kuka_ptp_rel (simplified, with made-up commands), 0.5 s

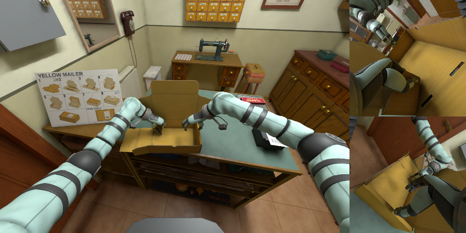R joints 61 46 -54 92 106 -69 -24, 514 -88 96, 18 -1 -98, 3 100 -1, 53, tips 12 6 104, 18 72 105, 3 72 105. L joints 52 19 -21 59 104 -96 -46, 556 72 31, 6 -14 -99, 8 99 -14, 0, tips 25 -31 102, 17 -35 103, 5 -27 98. Torso joints 294. Base. Head 0 40. Camera 119 -1 566, 71 0 -70, 0 -100 0

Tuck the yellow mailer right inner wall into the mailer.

R: PTP_REL {A1 4.11, A2 -7.79, A3 -2.56, A4 -10.33, A5 6.85, A6 -4.43, A7 2.32}
R: GRIP(66.5)
R: SET_thumb({thumb_x -0.1, thumb_y -6.4, thumb_z 0.1})
R: SET_index({index_x 0.1, index_y 7.1, index_z 0.2})
R: SET_middle({middle_x -0.1, middle_y 7.9, middle_z 0.1})
L: PTP_REL {A1 -0.03, A2 0.01, A3 -0.01, A4 0.09, A5 -0.02, A6 0.00, A7 0.06}
L: SET_middle({middle_x -0.4, middle_y -0.2, middle_z 1.0})
